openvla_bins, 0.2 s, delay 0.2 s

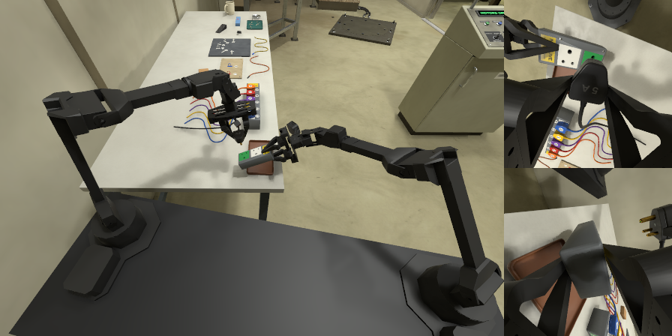R 52 -52 797, -92 30 27, -40 -62 -68, 35. L -45 -117 735, 19 60 78, -98 18 10, 39. Camera 1500, 0 -62 -78

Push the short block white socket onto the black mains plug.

125 123 122 131 121 131 95 136 130 132 125 133 125 111
